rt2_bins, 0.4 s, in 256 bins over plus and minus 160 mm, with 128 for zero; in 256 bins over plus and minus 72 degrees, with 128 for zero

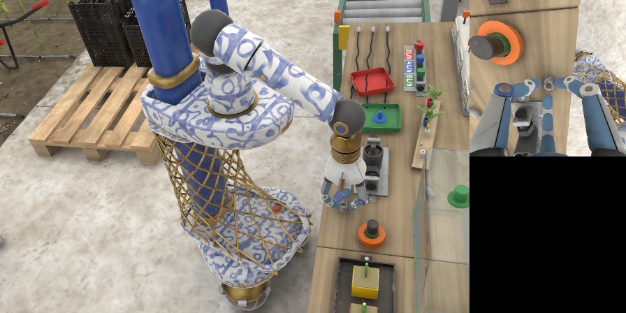R 528 -186 38, 0 0 -100, -98 21 0, 27, tips 0 -21 147, 19 11 147, -19 11 146. Base. Camera 841 -833 886, -51 52 -68, 80 59 -15

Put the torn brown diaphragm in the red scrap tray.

0 128 137 183 128 128 129 208 128 128 128 128 128 128 128 128 128 128 128 128
